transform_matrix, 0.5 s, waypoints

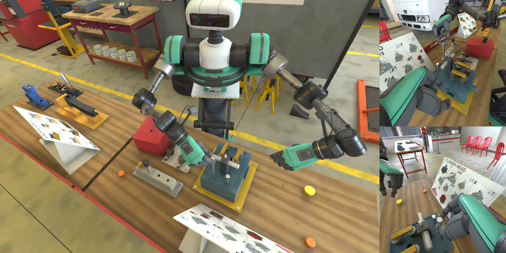R 562 32 1057, -27 54 -79, 90 43 -1, 5, tips 16 33 124, 16 60 125, 6 45 63, -10 43 55, -22 42 50. L 505 274 1040, -47 -27 -84, -51 86 1, 12, tips 15 -28 124, 15 -66 126, 6 -43 74, -10 -40 66, -22 -39 60. Base. Camera 938 73 1647, -66 -19 -73, -17 98 -10
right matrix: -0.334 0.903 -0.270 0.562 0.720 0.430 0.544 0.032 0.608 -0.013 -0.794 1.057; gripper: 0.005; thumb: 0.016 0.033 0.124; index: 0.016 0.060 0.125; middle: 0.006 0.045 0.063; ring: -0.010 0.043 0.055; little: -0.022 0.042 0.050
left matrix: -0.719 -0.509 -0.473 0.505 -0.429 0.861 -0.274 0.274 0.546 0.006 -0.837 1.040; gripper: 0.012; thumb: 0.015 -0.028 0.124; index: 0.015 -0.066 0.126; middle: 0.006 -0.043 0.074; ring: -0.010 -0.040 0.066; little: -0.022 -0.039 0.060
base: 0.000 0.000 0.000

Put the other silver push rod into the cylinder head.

right matrix: -0.344 0.903 -0.258 0.562 0.718 0.430 0.547 0.033 0.605 0.003 -0.796 1.006; gripper: 0.000; thumb: 0.016 0.043 0.120; index: 0.017 0.049 0.121; ring: -0.010 0.044 0.055
left matrix: -0.721 -0.508 -0.471 0.505 -0.429 0.861 -0.272 0.274 0.544 0.005 -0.839 1.041; index: 0.016 -0.066 0.125; little: -0.021 -0.039 0.060
